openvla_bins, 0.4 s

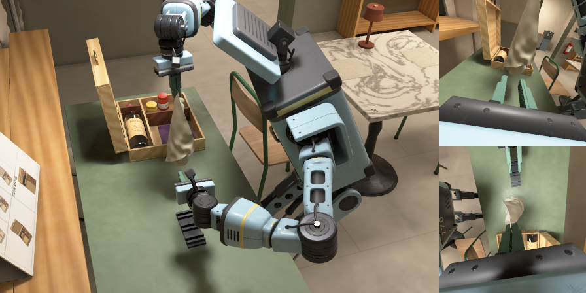R -135 -166 1491, 5 85 52, -90 26 -35, 2. L -103 88 1482, -31 -43 85, 95 -15 27, 25. Base. Camera 1192, 3 -78 -62

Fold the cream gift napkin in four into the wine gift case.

128 128 128 128 128 128 12 128 128 128 128 128 128 57 128 128 128
